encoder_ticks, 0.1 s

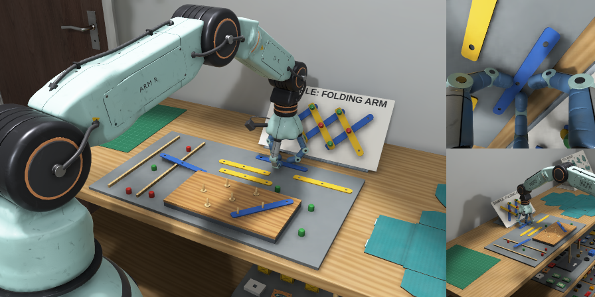R joints 8 65 52 1 57 -7, 649 -92 8, 0 0 -100, 100 -2 0, 22, tips 0 -20 132, 16 10 132, -16 10 132. Torso joints 292. Base. Camera -335 -472 618, 76 44 -47, 49 -87 -1
2137,2790,2636,2063,2693,1966,22,0,-20,132,16,10,132,-16,10,132,292,0,0,2048

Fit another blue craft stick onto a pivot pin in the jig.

2137,2777,2648,2063,2694,1965,7,0,-16,131,14,7,131,-14,7,131,292,0,0,2048
